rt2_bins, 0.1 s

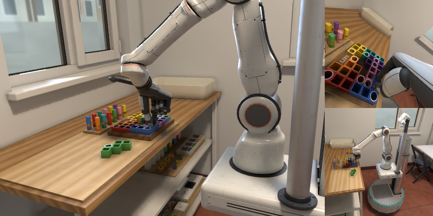R 493 -106 55, 2 -1 -100, -4 -100 1, 0, tips 21 54 176, 23 77 178, 9 64 89, -14 60 80, -31 60 72. Base. Camera -63 840 426, 46 -85 -27, -89 -46 -5

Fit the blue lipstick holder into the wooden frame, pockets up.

0 128 128 128 128 128 128 255 128 128 128 128 128 128 128 128 128 128 128 128 128 128 128 128 128 128
